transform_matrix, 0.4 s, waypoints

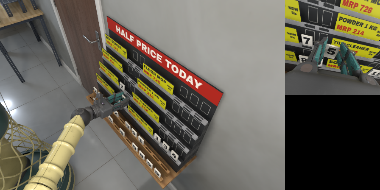R 728 261 238, 63 75 -19, 76 -65 -6, 39. Base. Camera 939 -358 989, -11 66 -74, 99 17 -1
matrix: 0.168 0.755 0.634 0.728 0.101 -0.653 0.751 0.261 0.981 -0.062 -0.186 0.238; gripper: 0.039
base: 0.000 0.000 0.000

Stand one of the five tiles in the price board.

matrix: 0.166 0.754 0.635 0.720 0.089 -0.653 0.752 0.314 0.982 -0.068 -0.176 0.243; gripper: 0.030
